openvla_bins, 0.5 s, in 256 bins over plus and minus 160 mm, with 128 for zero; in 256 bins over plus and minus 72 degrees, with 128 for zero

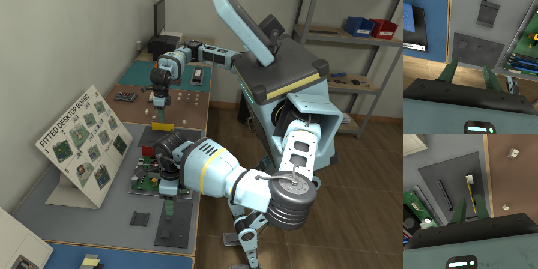R -193 -81 1281, -7 82 57, 7 -57 82, 23. L -92 206 809, -5 82 57, 7 -56 82, 59. Base. Camera 764, 7 -82 -57

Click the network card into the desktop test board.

126 145 140 126 128 128 53 128 128 128 128 128 128 136 128 128 128
